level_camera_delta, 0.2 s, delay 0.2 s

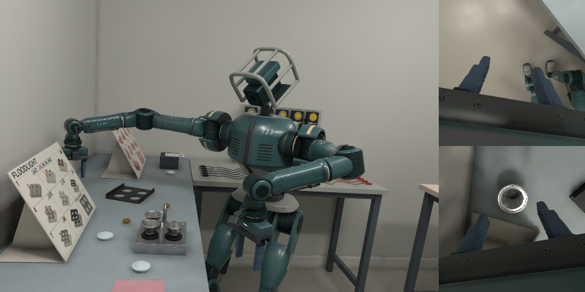R -570 467 1409, 0 100 -1, 77 1 64, 74. L 122 487 883, -1 100 1, -58 -1 81, 66. Base. Camera 574, 2 20 98, 100 -9 0

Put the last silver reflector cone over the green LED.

R500553499500500500500 L500500500 B500500500
